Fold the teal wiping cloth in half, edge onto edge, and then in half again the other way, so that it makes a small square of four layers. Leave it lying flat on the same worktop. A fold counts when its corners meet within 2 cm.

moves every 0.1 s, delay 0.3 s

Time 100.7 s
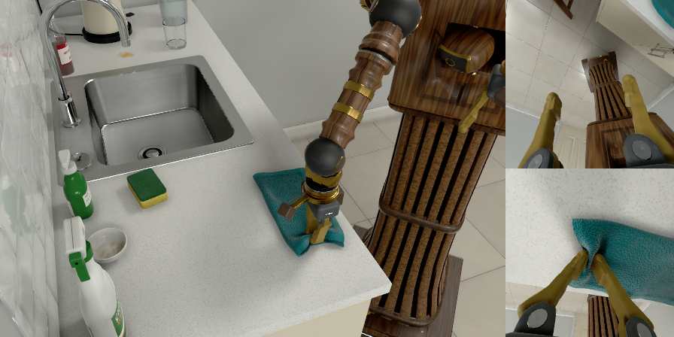C541 R535689414500600500469500595007e571586467 L615630423500600500409500542100e691566423

hold
hold
R501493504
R501487505
R501487505
R501491504
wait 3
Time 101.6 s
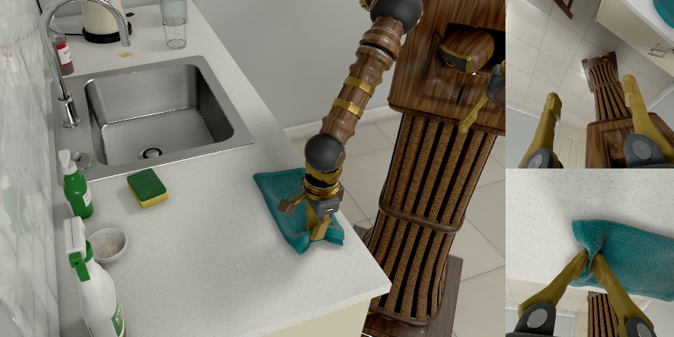C541 R535687414500600500469500595006e572584467 L615630423500600500409500542100e691566423

R499489507
R497479513
R493470524e487484508
R489468536
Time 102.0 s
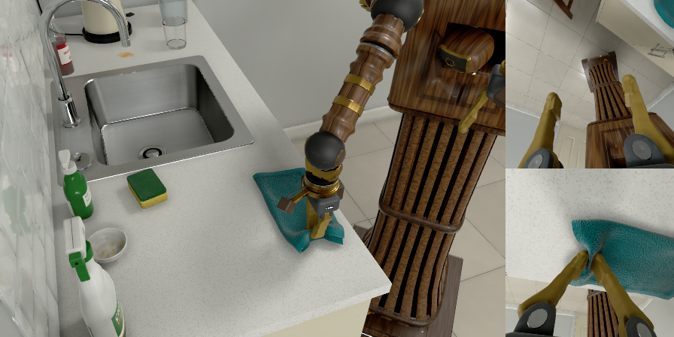C541 R535685415500600500469500595006e572583468 L615630423500600500409500542100e691566423

R485474548
R483484556
R483497557
R484506553
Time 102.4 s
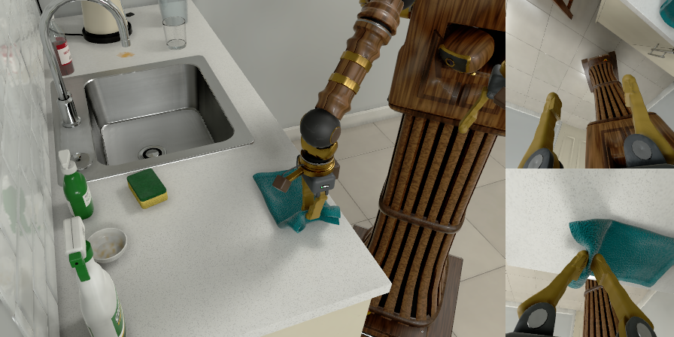C541 R531676425500600500469500595006e570570473 L615630423500600500409500542100e691566423

R487512544
R490513533
R495509521
R498504511
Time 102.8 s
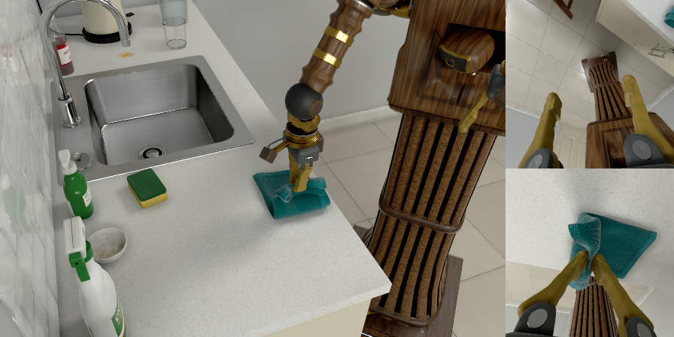C541 R526676440500600499469501595006e565563478 L615630423500600500409500542100e691566423

hold
hold
hold
R498502510
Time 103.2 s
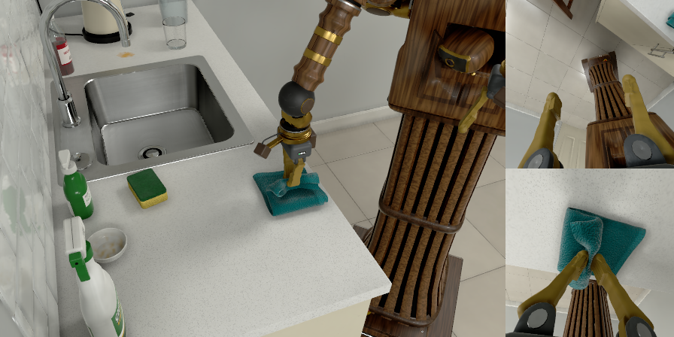C541 R524679447500600500469500595006e560562481 L615630423500600500409500542100e691566423

R495505517
R494508521
R494509520
R496510516
R497509512
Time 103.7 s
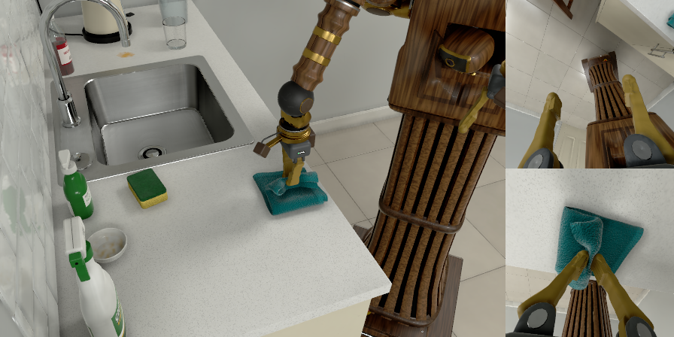C541 R524680449500600500469500595006e559562481 L615630423500600500409500542100e691566423

hold
hold
hold
hold
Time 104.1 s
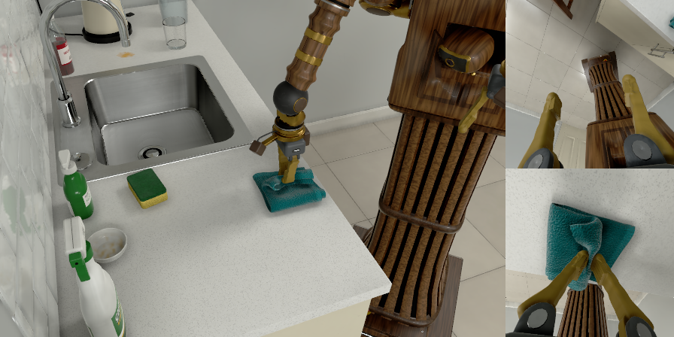C541 R522683454500600500469500595006e555563483 L615630423500600500409500542100e691566423

R501500502500500500514
hold
hold
hold
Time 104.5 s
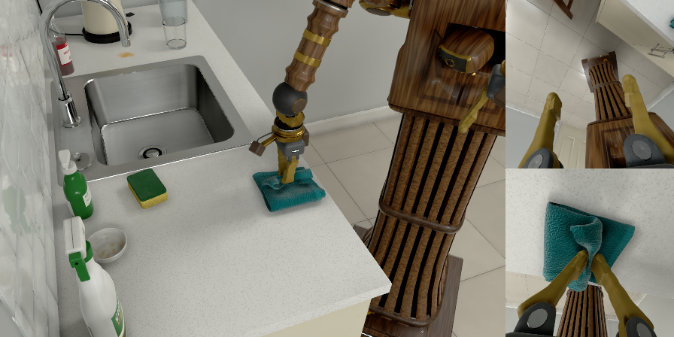C541 R522684454500600500469500595007e554563483 L615630423500600500409500542100e691566423

R500498502
R498490502
R495482502
R489476502
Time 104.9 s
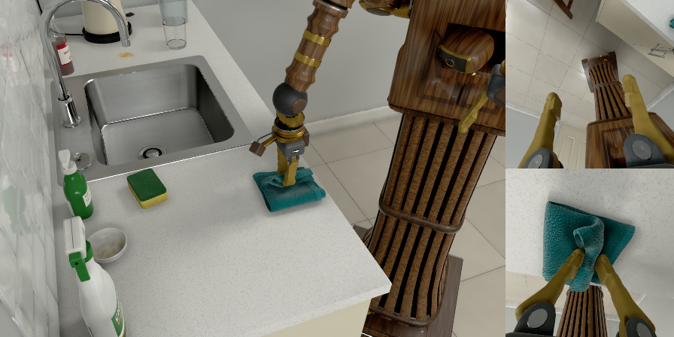C541 R522684454500600500468500595021e554563483 L615630423500600500409500542100e691566423

R482475502
R477481502
R475488502
R479495502
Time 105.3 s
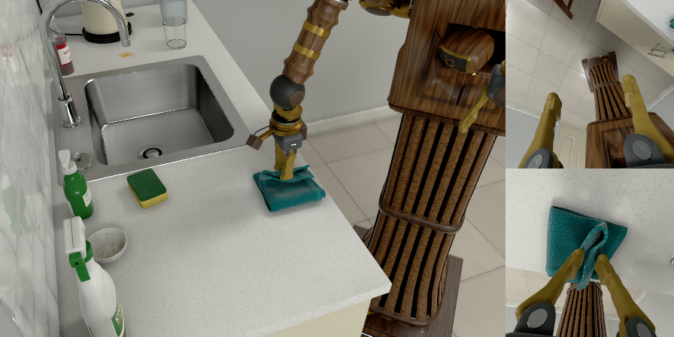C541 R520679455500600500468500595021e555560484 L615630423500600500409500542100e691566423

R484500502
R490502502
hold
hold
